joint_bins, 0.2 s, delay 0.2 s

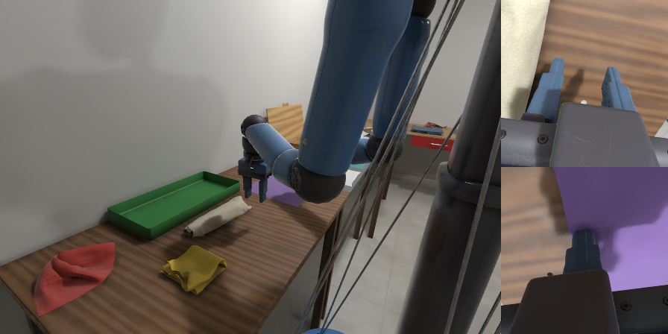R joints 28 -8 96 -1 -90 -119, 336 -359 14, -3 -1 -100, 100 0 -3, 0. L joints -36 5 98 5 -99 -49, 389 -36 101, 0 -11 -99, -100 -6 1, 42. Torso joints 765. Base. Camera -2 626 456, 50 -80 -32, -84 -54 4

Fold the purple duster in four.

133 122 133 127 127 123 0 124 132 122 129 130 127 115 128 128 128 128
